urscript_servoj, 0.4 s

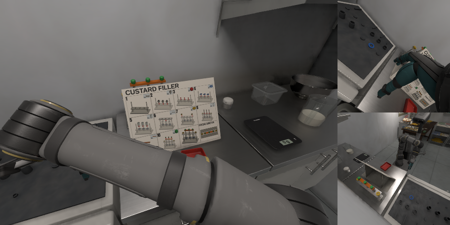R joints -39 -12 16 93 -27 77 57, 311 256 212, 0 0 -100, 100 0 0, 81, tips 13 -10 103, 18 89 104, 3 89 105. Torso joints 407. Base. Head -18 35. Camera 23 132 525, 78 -25 -58, -31 -95 0
servoj([-0.6811, -0.2151, 0.2832, 1.6294, -0.4735, 1.3491, 0.9873])
rq_move(0)
set_thumb([0.013, -0.010, 0.103])
set_index([0.018, 0.089, 0.104])
set_middle([0.003, 0.089, 0.105])
set_torso([0.407])
set_base([0.000, 0.000, 0.0000])
set_head([-0.3145, 0.6188])

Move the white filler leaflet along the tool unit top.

servoj([-0.6832, -0.2100, 0.2824, 1.6123, -0.4742, 1.3604, 0.9827])
set_torso([0.446])
set_base([0.000, 0.000, 0.0001])
